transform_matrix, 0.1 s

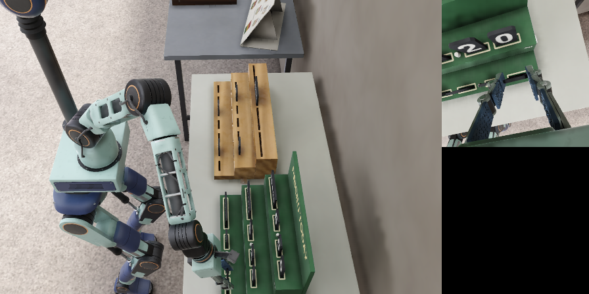R 456 -413 128, 35 0 -94, 1 -100 1, 43. Base. Camera 447 -860 1310, 0 61 -79, 100 -1 -1
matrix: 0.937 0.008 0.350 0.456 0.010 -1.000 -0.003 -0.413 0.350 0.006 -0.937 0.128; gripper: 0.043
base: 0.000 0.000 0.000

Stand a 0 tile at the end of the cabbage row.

matrix: 0.937 0.008 0.350 0.455 0.009 -1.000 -0.002 -0.412 0.350 0.006 -0.937 0.115; gripper: 0.037
